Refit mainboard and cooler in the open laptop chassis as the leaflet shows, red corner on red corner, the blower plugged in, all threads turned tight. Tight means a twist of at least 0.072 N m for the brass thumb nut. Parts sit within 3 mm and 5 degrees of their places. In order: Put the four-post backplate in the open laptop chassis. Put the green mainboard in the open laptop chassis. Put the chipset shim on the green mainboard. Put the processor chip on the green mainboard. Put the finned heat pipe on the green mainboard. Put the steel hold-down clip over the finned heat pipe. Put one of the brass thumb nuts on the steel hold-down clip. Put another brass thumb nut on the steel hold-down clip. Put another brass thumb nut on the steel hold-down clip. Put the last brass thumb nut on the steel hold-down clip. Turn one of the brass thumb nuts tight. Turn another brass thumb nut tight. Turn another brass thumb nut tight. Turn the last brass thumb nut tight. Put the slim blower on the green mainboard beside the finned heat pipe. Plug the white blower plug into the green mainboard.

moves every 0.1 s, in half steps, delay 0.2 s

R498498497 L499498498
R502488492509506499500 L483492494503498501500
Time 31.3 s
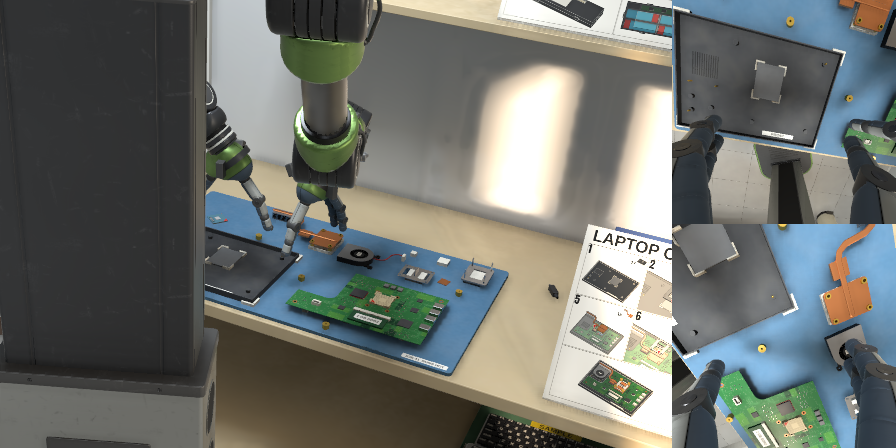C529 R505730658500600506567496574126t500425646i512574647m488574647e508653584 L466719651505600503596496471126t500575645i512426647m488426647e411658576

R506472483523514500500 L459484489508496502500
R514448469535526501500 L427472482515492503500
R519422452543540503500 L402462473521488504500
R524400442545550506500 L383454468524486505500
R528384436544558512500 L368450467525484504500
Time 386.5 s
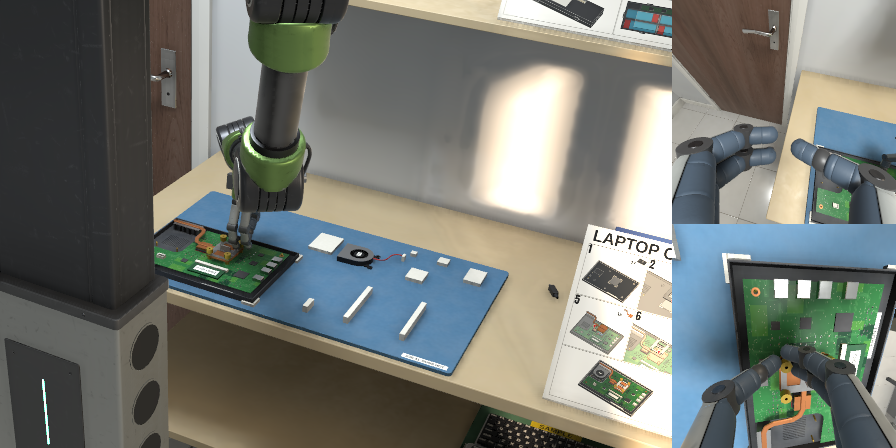C529 R471742671495599485470484406004t500488646i512506646m488514648e486664581 L398679693516568571597502476012t500515629i512486630m488486631e396670580

Rt500520488i500486492m500481492
Rt500513492i500492495m500486494
Rt500514493i500494497m500484493
Rt500516492i500493497m500481492
Rt500511495i500497499m500486494
Rt500513494i500495498m500484494
Rt500517492i500493496m500482492
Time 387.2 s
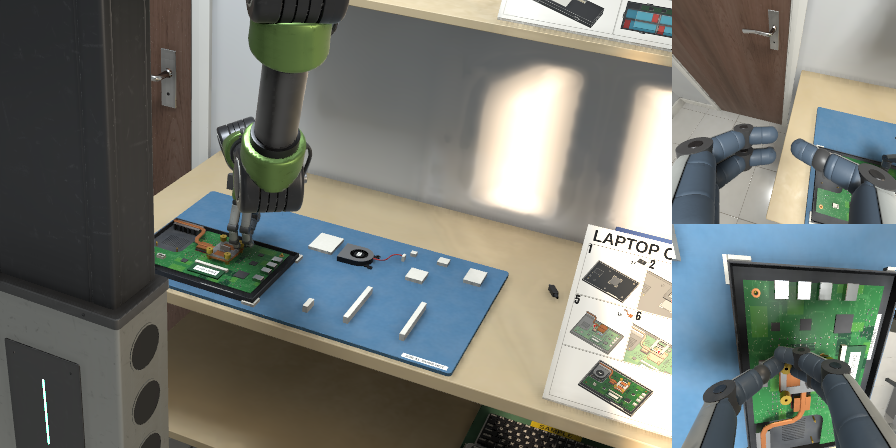C529 R471743671495599485470484406000t500492644i512498643m488513647e486664581 L398679693516568571597502476012t500515629i512486630m488486631e396670580

Rt500519490i500490495m500479491
Rt500522488i500489494m500477490
Rt500524486i500487493m500475488
Rt500525485i500487492m500474487
R501498497503506501500
R500498496503516501500
R500498496502526499500
R500498496500530500500t500520489i500492495m500477489
R500498496500526500500m500478489
R500498496500518500500t500522487i500490494m500476488
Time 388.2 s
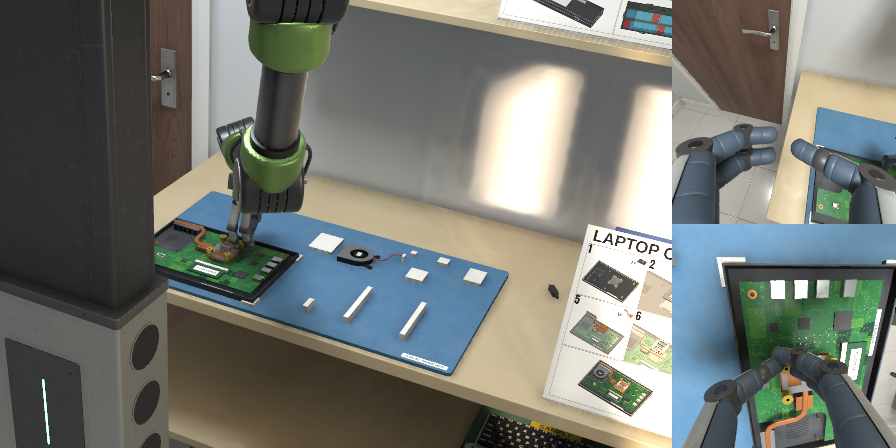C529 R471742671494599486463485408000t500492643i512496642m488512647e486664580 L398679693516568571597502476012t500515629i512486630m488486631e396670580

Rt500525485i500488492m500474486
hold
hold
Ri500488493
hold
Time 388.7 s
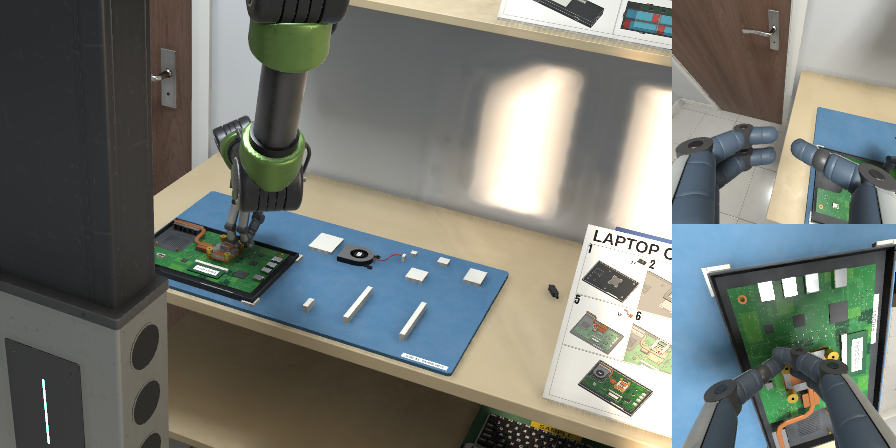C529 R471743670492599486452484414000t500492643i512496642m488512647e486664581 L398679693516568571597502476012t500515629i512486630m488486631e396670580

R500498496500510500500
R500498496500520500500
R500498496500530500500
R500498496502530499500
R498498496502522499500
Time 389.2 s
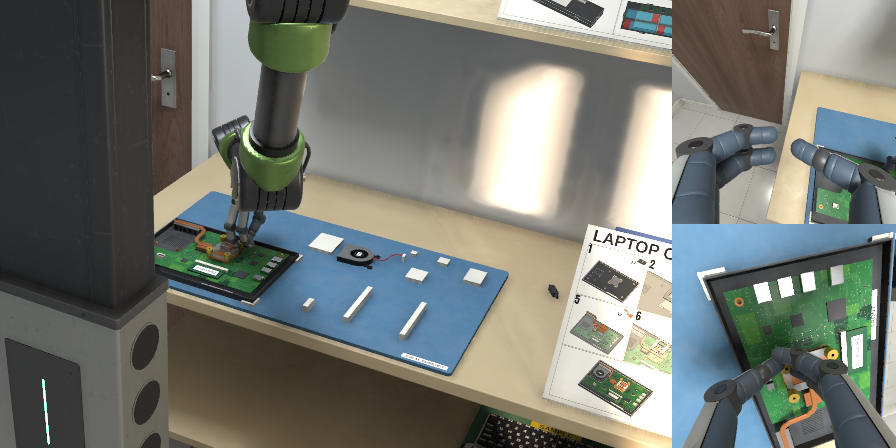C529 R471743670491599487447484417000t500492643i512496642m488512647e486664581 L398679693516568571597502476012t500515629i512486630m488486631e396670580

hold
R499498498500504500500
hold
hold
R498498496500510500500
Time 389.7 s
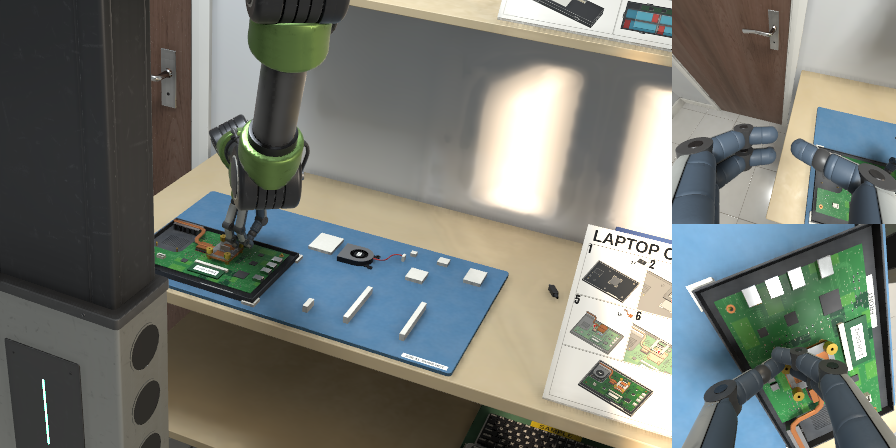C529 R471743670490599488437485424000t500492643i512496642m488512647e485664582 L398679693516568571597502476012t500515629i512486630m488486631e396670580

R500498496500520500500
R500498496500528500500
R500498496500530500500
R498498496500522500500
hold
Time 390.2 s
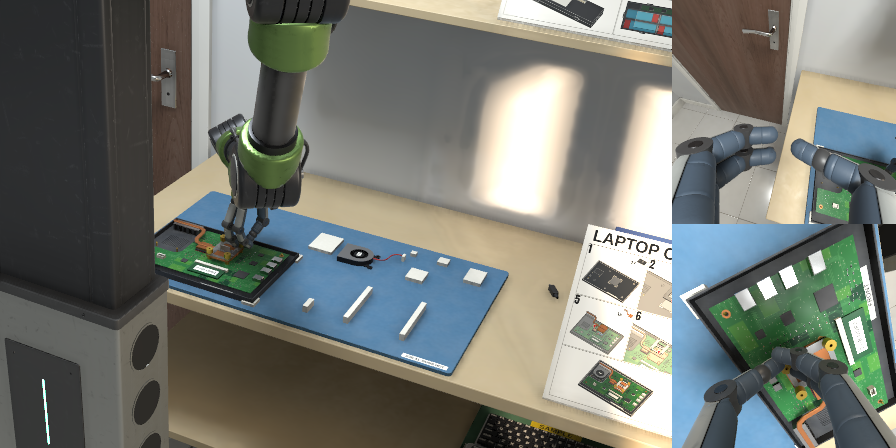C529 R471743670489599489429484431000t500492643i512496642m488512647e485663582 L398679693516568571597502476012t500515629i512486630m488486631e396670580

hold
R499498498502502499500
hold
hold
R499498498500500500500
